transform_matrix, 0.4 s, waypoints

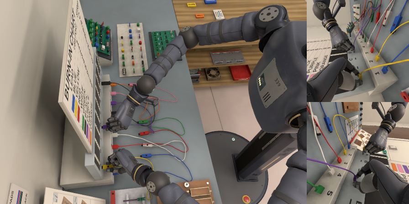R 661 21 126, 82 5 -57, -3 100 5, 1, tips 15 36 125, 16 58 127, 7 45 62, -10 43 56, -22 42 51. L 647 182 128, 82 7 -57, -15 98 -9, 1, tips 13 -35 125, 16 -57 127, 6 -45 62, -10 -43 56, -22 -42 51. Base. Camera 513 449 992, -3 -53 -85, -100 2 2
right matrix: -0.574 -0.027 0.819 0.661 0.029 0.998 0.053 0.021 -0.819 0.054 -0.572 0.126; gripper: 0.001; thumb: 0.015 0.036 0.125; index: 0.016 0.058 0.127; middle: 0.007 0.045 0.062; ring: -0.010 0.043 0.056; little: -0.022 0.042 0.051
left matrix: -0.550 -0.151 0.821 0.647 -0.161 0.984 0.074 0.182 -0.819 -0.091 -0.566 0.128; gripper: 0.001; thumb: 0.013 -0.035 0.125; index: 0.016 -0.057 0.127; middle: 0.006 -0.045 0.062; ring: -0.010 -0.043 0.056; little: -0.022 -0.042 0.051
base: 0.000 0.000 0.000

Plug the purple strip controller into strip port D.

right matrix: -0.573 -0.026 0.819 0.674 0.029 0.998 0.052 0.021 -0.819 0.053 -0.571 0.125; gripper: 0.000; thumb: 0.018 0.063 0.113; index: 0.021 0.030 0.114; ring: -0.010 0.041 0.058; little: -0.021 0.042 0.051
left matrix: -0.550 -0.154 0.821 0.659 -0.160 0.984 0.077 0.184 -0.820 -0.089 -0.566 0.126; gripper: 0.000; thumb: 0.018 -0.065 0.113; index: 0.021 -0.027 0.113; little: -0.021 -0.041 0.052
